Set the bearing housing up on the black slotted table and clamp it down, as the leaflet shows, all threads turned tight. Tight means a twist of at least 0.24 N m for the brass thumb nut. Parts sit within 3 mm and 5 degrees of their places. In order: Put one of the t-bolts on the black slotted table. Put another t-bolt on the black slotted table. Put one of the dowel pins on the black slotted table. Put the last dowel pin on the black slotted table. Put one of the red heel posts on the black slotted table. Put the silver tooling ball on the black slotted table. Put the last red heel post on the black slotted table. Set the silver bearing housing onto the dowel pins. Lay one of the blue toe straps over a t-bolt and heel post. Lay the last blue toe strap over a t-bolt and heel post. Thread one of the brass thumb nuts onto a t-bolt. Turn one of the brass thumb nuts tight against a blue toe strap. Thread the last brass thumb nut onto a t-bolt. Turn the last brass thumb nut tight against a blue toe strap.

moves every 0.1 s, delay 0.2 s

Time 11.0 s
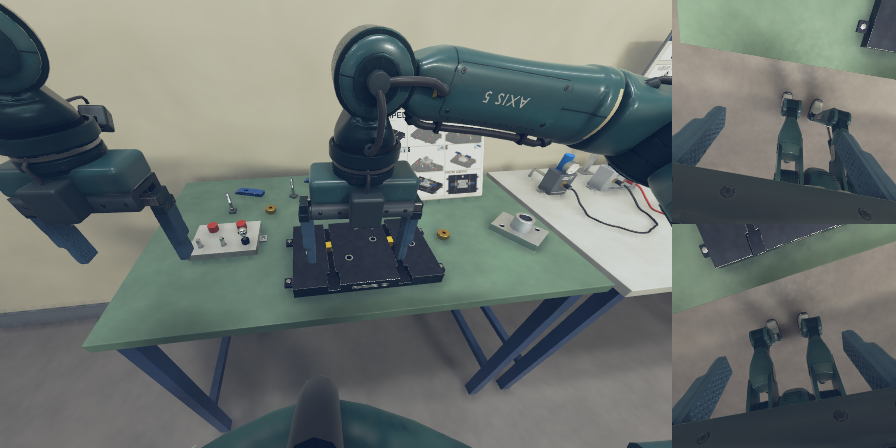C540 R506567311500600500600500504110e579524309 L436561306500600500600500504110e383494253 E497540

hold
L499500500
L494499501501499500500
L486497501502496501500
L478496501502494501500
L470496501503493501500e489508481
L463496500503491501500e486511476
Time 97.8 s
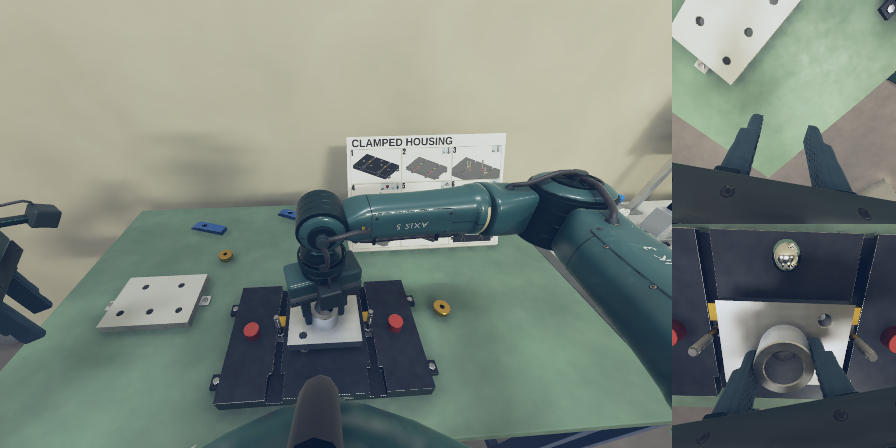C540 R494608312500600500595500530048e568550314 L393585297500600500555500416042e362541230 E497540

R500503500
R500503500
R500503500
R500502500
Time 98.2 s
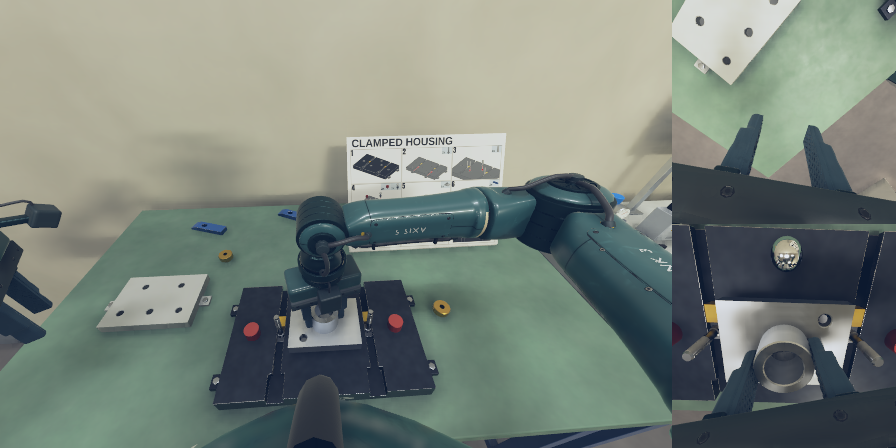C540 R494610312500600500595500530048e568551313 L393585297500600500555500416042e362541230 E497540

R500503500
R500503500
R500503500
R500503500e500500500
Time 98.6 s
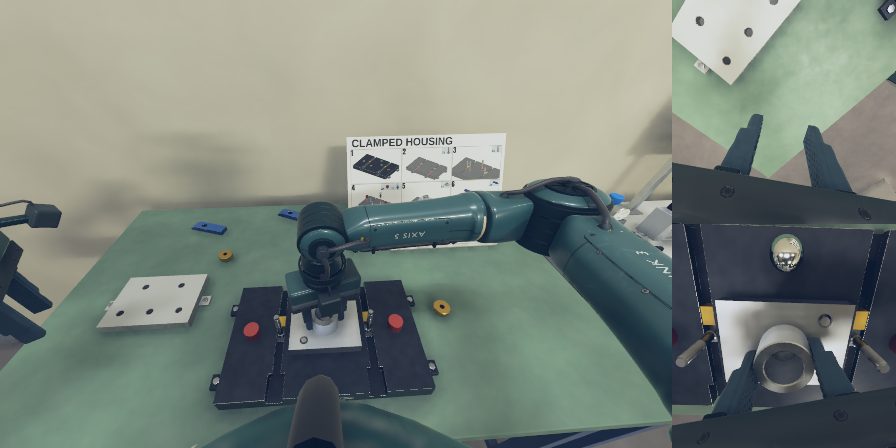C540 R494613312500600500595500530048e568552313 L393585297500600500555500416042e362541230 E497540

R500504500e500500500
R500504500e501501500
R500498500500500500500
hold
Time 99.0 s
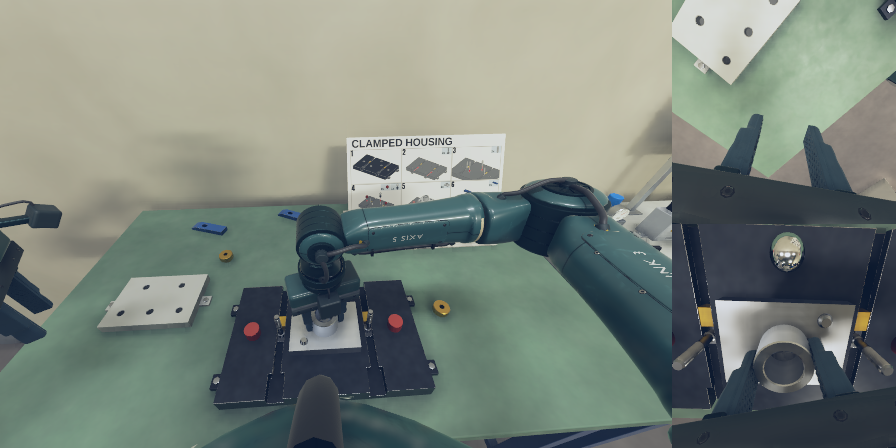C540 R494613312501600500595499530048e568552314 L393585297500600500555500416042e362541230 E497540

hold
hold
hold
hold
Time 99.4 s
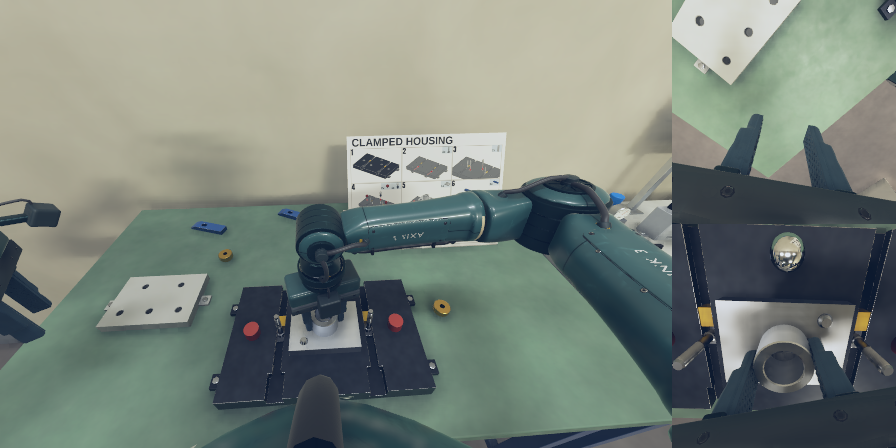C540 R494613312501600500595499530048e568552314 L393585297500600500555500416042e362541230 E497540

R500498500500500501516
R500500500
hold
hold
hold
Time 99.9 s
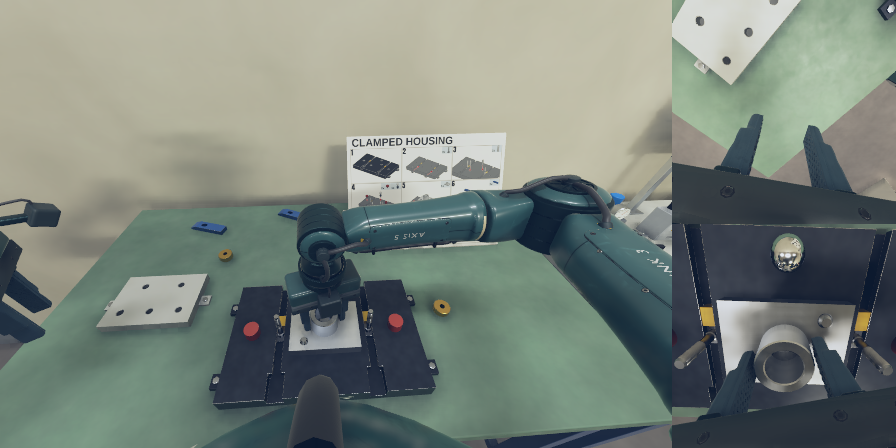C540 R494613312500600500595500530059e568552314 L393585297500600500555500416042e362541230 E497540

R501495500 L495502499
R501486500 L486505497
R506476500500501500500 L474509495
R514469499500502500500 L464513493
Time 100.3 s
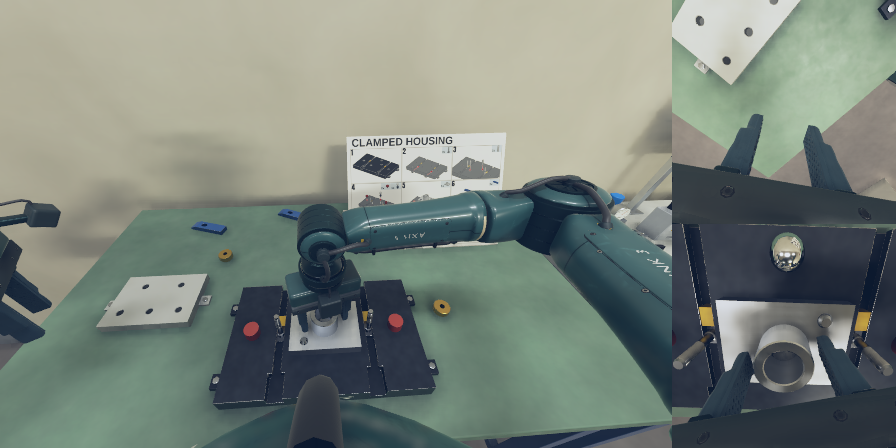C540 R494612312500600500595500530064e568551313 L393585297500600500555500416042e362541230 E497540

R528470499499506500500 L457515491
R543477499499511500500 L453516490
R551484498500514499500 L452516491
R553488498500515499500 L451517491500499501512
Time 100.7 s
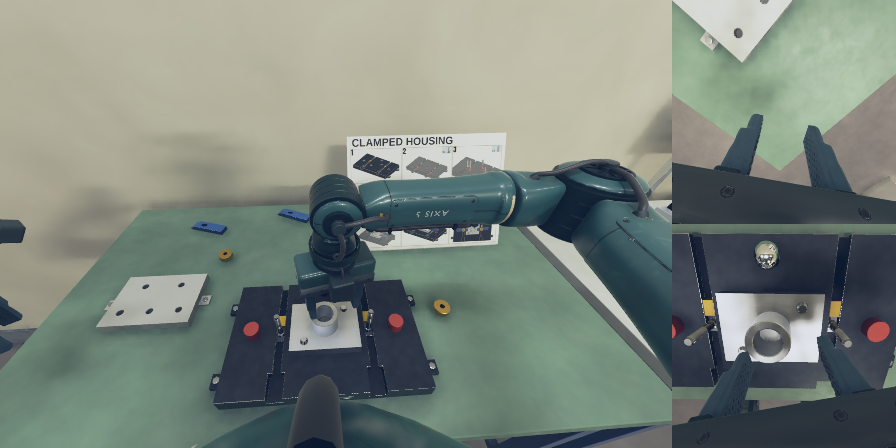C540 R500600312499600500597500526064e575545312 L379590295501600500555500416042e363539221 E497540

R554489498499515500500 L451517490
R555490499499515500497 L452517490
R554490498500515499500 L452516490
R554491498500515499500 L451517491
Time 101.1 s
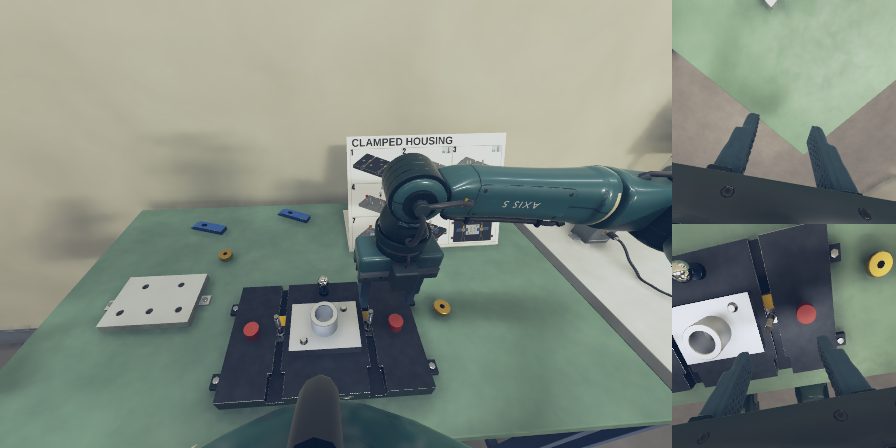C540 R523594311499600500600501505064e597543302 L358598291500600500555500417053e364536217 E497540

R554491498499515499500e541495455 L452518491
R554491499499515500500e536495452 L453517491
R554492499500515500500e530497451 L453518491
R554492498500515499500 L452519492
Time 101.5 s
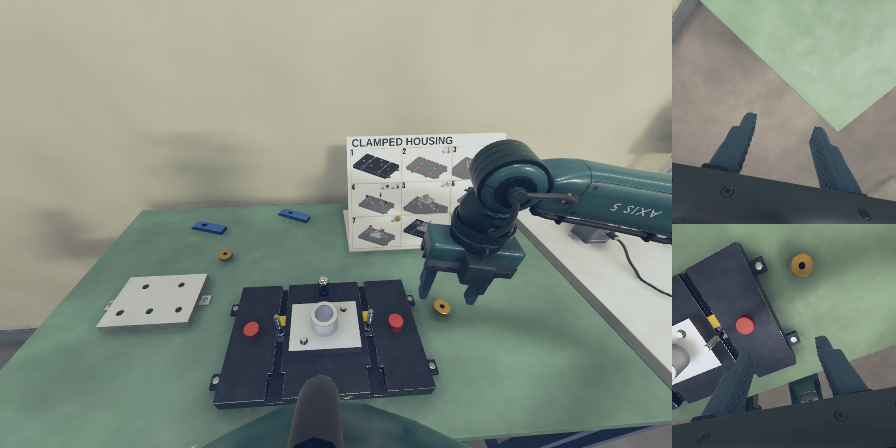C540 R549590309499600499598501480061e620541279 L334606286500600500555500417054e363538220 E497540

R554492498500515499500 L454519493
R554493499500515500500 L458519493
R553494499500514500500 L468517494500499501500
R550495498499513499500 L479515497
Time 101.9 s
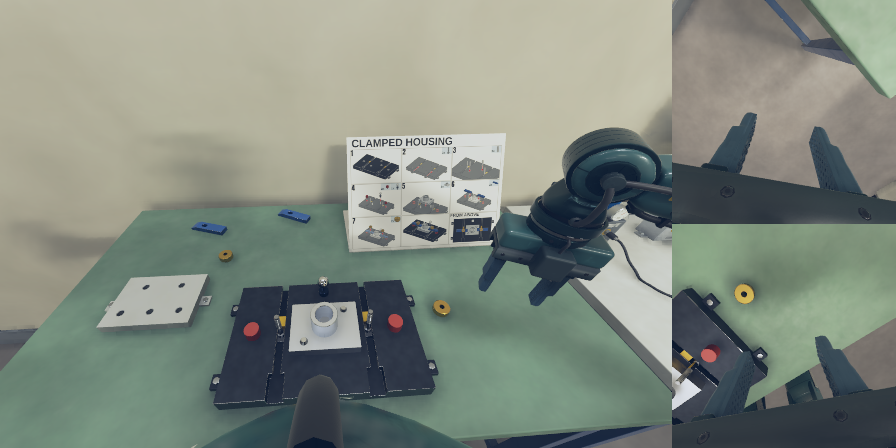C540 R569587308499600500592501461061e628541262 L316613283500600500555500417054e362541227 E497540

R541498498499511499500 L489511499
R529502499500508499500
R516503500500505499500
R506502500
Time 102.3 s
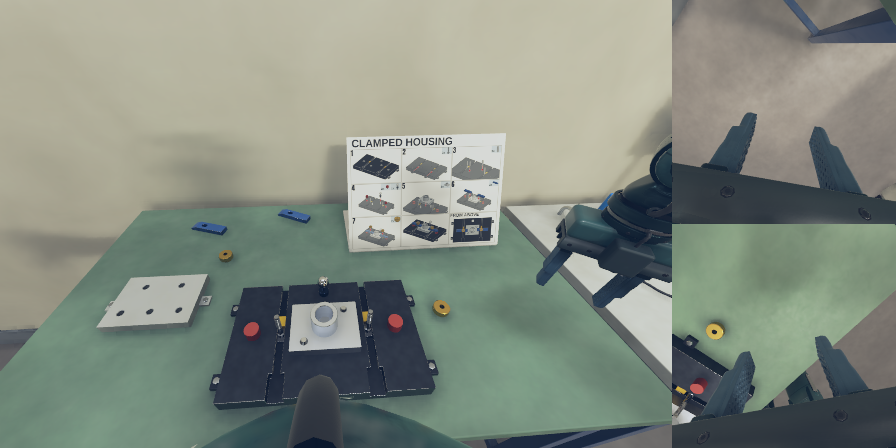C540 R590585307499600499583501444061e631542246 L306620281500600500556500417054e362546235 E497540

hold
hold
hold
B500500497
